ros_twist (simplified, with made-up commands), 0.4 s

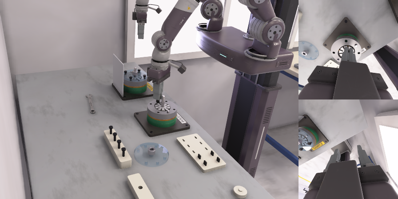R 349 -379 1053, 0 0 -100, -33 -94 0, 56. L 478 117 960, 0 1 -100, -82 -57 -1, 3. Base. Camera 978 1084 1527, -38 -79 -47, -91 41 6

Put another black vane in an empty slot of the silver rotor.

right_twist: {linear: {x: -0.001, y: 0.000, z: 0.000}, angular: {x: 0.00, y: 0.00, z: 0.00}}
right_gripper: {position: 0.056}
left_twist: {linear: {x: 0.001, y: 0.000, z: -0.004}, angular: {x: 0.00, y: 0.00, z: 0.00}}
left_gripper: {position: 0.000}
cmd_vel: {linear: {x: 0.000, y: 0.000}, angular: {z: 0.000}}
